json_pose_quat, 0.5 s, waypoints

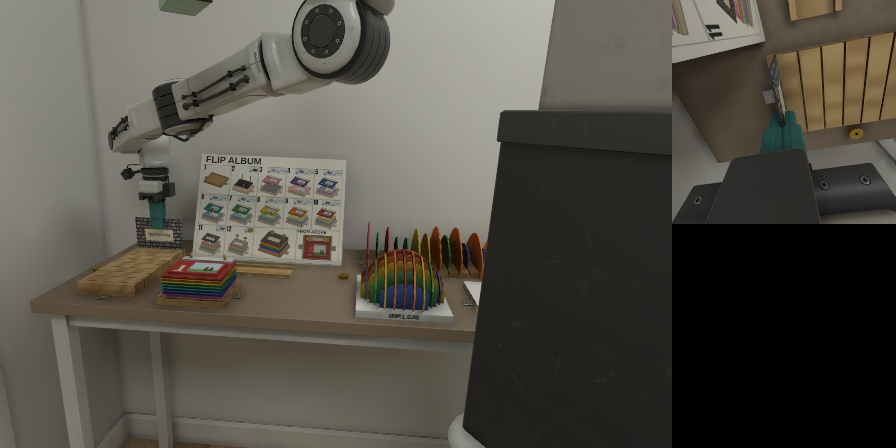R 972 177 71, 0 0 -100, -82 57 0, 5. Base. Camera -209 325 372, 83 -50 -25, -51 -86 4
{"arm": {"position": [0.972, 0.177, 0.071], "rotation": [0.001, 0.466, -0.885, -0.001], "gripper": 0.005}, "base": [0.000, 0.000, 0.000]}

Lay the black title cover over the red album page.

{"arm": {"position": [0.970, 0.177, 0.109], "rotation": [-0.006, 0.497, -0.868, 0.015], "gripper": 0.000}}
